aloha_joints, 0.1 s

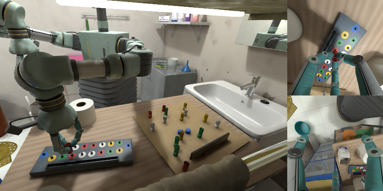R joints 106 25 -83 103 -116 125 127, 449 -81 202, 0 0 -100, 0 100 0, 142, tips 0 -82 147, 71 41 147, -71 41 147. L joints 92 35 -89 69 -127 113 -92, 609 269 72, 0 0 -100, 3 -100 0, 9, tips 0 12 146, 11 -7 146, -11 -6 146. Torso joints 252. Base. Camera 784 590 413, -81 -32 -48, -38 92 3
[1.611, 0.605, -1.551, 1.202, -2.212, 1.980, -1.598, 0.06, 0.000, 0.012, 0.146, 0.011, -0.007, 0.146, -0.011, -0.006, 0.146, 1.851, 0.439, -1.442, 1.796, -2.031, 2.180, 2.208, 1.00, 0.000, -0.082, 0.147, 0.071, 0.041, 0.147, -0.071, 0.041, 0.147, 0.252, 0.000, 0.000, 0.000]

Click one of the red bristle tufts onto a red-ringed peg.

[1.600, 0.611, -1.548, 1.215, -2.214, 1.971, -1.587, 0.00, 0.000, -0.004, 0.137, -0.011, 0.006, 0.131, 0.010, 0.006, 0.131, 1.851, 0.438, -1.442, 1.796, -2.031, 2.180, 2.208, 1.00, 0.000, -0.082, 0.147, 0.071, 0.041, 0.147, -0.071, 0.041, 0.147, 0.252, 0.000, 0.000, 0.000]
